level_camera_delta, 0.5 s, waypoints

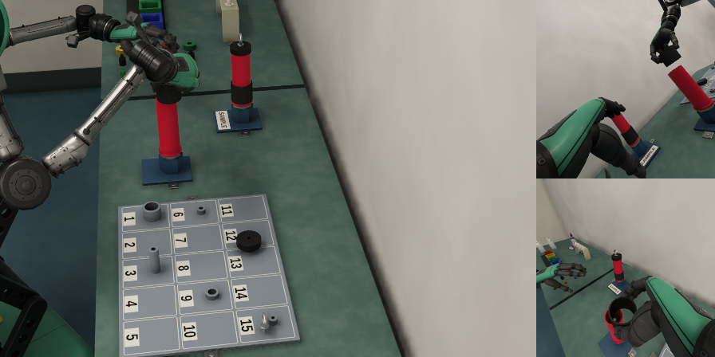R -218 933 1690, -36 78 52, 82 0 57, 46, tips 11 16 124, 24 77 125, 7 78 126, -10 43 56, -22 42 51. L -278 1028 1958, 64 70 -32, -63 71 31, 96, tips 15 12 123, 21 -106 124, 4 -106 125, -12 -107 122, -28 -104 102. Base. Camera 1184, 0 58 82, 100 0 0

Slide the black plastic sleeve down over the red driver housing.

R489509534501493501486t507544484i497476494m499476492r500499500l501499501 L500499500 B500500500
